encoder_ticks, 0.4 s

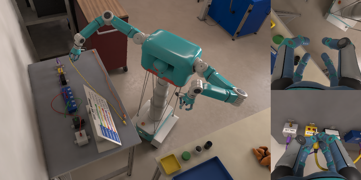R joints 36 106 -63 83 107 -41 -39, 404 -710 131, 40 -15 -90, 83 47 29, 4, tips 0 -2 121, 6 0 123, 0 15 122, -15 0 122. L joints 62 84 -34 128 -72 97 -45, 344 307 271, 6 -11 -99, -29 -95 9, 39, tips 0 26 123, 26 0 123, 0 -26 123, -26 0 123. Torso joints 485. Base. Camera 1212 445 1419, -53 -32 -78, -58 81 6
2463,3253,1334,2990,3271,1579,1604,4,0,-2,121,6,0,123,0,15,122,-15,0,122,2751,3007,1658,3502,1233,3152,1535,39,0,26,123,26,0,123,0,-26,123,-26,0,123,485,0,0,2048

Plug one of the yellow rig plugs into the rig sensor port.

2484,3192,1332,2973,2999,1660,1949,0,0,16,107,-23,0,97,1,-14,101,12,1,102,2751,3007,1658,3502,1233,3152,1535,39,0,26,123,26,0,123,0,-26,123,-26,0,123,485,0,0,2048
